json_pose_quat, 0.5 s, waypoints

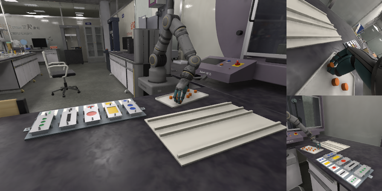R 456 -69 819, 2 -7 -100, 34 -94 7, 14, tips 13 26 104, 18 52 106, 4 52 105. Base. Camera 1048 -503 1112, -87 34 -35, 37 93 -1
{"arm": {"position": [0.456, -0.069, 0.819], "rotation": [0.036, 0.984, 0.175, 0.005], "gripper": 0.014, "thumb": [0.013, 0.026, 0.104], "index": [0.018, 0.052, 0.106], "middle": [0.004, 0.052, 0.105]}, "base": [0.000, 0.000, 0.000]}

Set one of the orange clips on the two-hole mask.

{"arm": {"position": [0.467, -0.067, 0.853], "rotation": [0.033, 0.984, 0.175, 0.008], "gripper": 0.000, "thumb": [0.014, 0.034, 0.102], "index": [0.018, 0.047, 0.104], "middle": [0.004, 0.050, 0.104]}}
